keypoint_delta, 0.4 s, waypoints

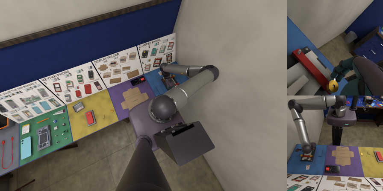R 262 877 436, 2 100 -3, 64 -3 -77, 39, tips 15 20 124, 23 73 125, 7 74 125, -10 41 64, -21 39 59. Base. Camera 934, 0 93 36, 100 0 0

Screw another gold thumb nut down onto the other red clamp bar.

R497499493488500451519500565t500500500i500500500m500500500r500499501l500500501 B500500500
